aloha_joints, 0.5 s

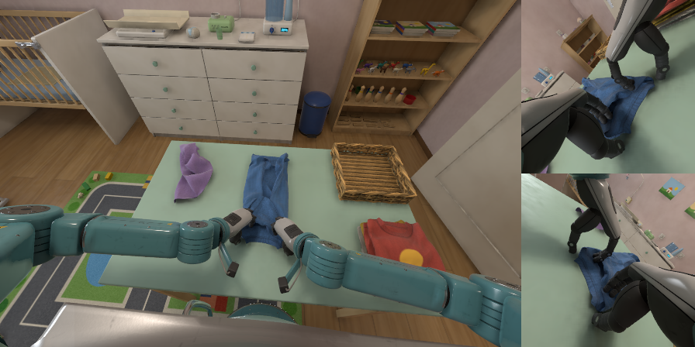R joints 34 33 -80 121 -3 -69 60, 342 -38 797, 8 4 -100, 88 47 9, 43, tips 15 18 124, 21 76 125, 4 76 125. L joints 49 41 -94 122 1 -62 72, 360 77 797, 7 -5 -100, -88 47 -8, 44, tips 15 -17 124, 21 -76 125, 4 -76 126. Torso joints 330. Base. Camera 134 7 1379, 61 5 -79, 9 -100 0
[0.858, 0.717, -1.644, 2.126, 0.017, -1.083, 1.253, 0.45, 0.015, -0.017, 0.124, 0.021, -0.076, 0.125, 0.004, -0.076, 0.126, 0.590, 0.579, -1.399, 2.115, -0.047, -1.200, 1.041, 0.45, 0.015, 0.018, 0.124, 0.021, 0.076, 0.125, 0.004, 0.076, 0.125, 0.330, 0.000, 0.000, 0.000]

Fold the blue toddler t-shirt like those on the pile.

[0.860, 0.712, -1.642, 2.111, 0.021, -1.075, 1.251, 0.26, 0.015, -0.025, 0.125, 0.021, -0.065, 0.126, 0.004, -0.064, 0.126, 0.592, 0.573, -1.397, 2.098, -0.047, -1.189, 1.039, 0.20, 0.015, 0.023, 0.124, 0.021, 0.065, 0.126, 0.004, 0.067, 0.125, 0.330, 0.000, 0.000, 0.000]
